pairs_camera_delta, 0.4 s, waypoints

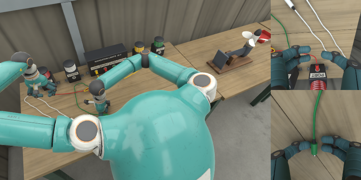R -172 138 898, -2 63 78, 3 -78 63, 22, tips 0 -20 129, 12 19 130, -12 19 130. L -454 28 835, -2 61 79, -95 23 -21, 22, tips 0 20 130, 12 -19 130, -12 -19 131. Base. Camera 1614, 2 -62 -79

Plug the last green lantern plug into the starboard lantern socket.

R: position x=+0 y=+0 z=+0 rotation rx=+0.0 ry=+0.1 rz=+0.0 grip=-7 thumb thumb_x=+0 thumb_y=+4 thumb_z=+0 index index_x=+0 index_y=-4 index_z=+1 middle middle_x=+0 middle_y=-4 middle_z=+1 | L: position x=+0 y=+0 z=+0 grip=+1 thumb thumb_x=+0 thumb_y=+0 thumb_z=+0 index index_x=+0 index_y=+0 index_z=+0 middle middle_x=+0 middle_y=+0 middle_z=+0 | base forward=+0 left=+0 turn_left=+0.0
